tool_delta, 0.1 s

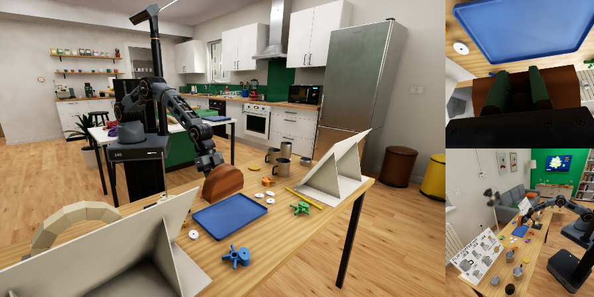R -29 363 705, 29 91 -30, 75 -2 66, 27. Base. Camera 1286, 0 32 95, 100 0 0

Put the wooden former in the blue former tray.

R506519536501497501489 B500500500
